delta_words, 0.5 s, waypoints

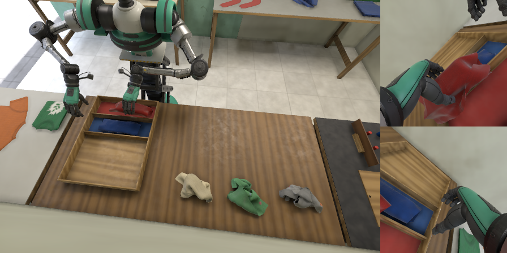R -595 795 534, -1 99 -13, -7 -13 -99, 72, tips 13 -7 124, 22 80 126, 4 81 125, -13 79 122, -28 80 109. L -340 819 569, -6 97 -24, 36 25 90, 70, tips 18 -2 125, 21 -92 128, 4 -84 127, -13 -82 122, -28 -84 109. Base. Camera 962, 1 88 48, 100 -1 0

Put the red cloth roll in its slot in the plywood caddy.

R left 60 up 8 away 23 tipaway 2 ccw 2 open 1t500500500i500500499m500500500r500500500l500500500 L left 67 down 6 away 8 tipnear 3 ccw 1 close 15t498480500m501516496r500499500l500500500 B500500500
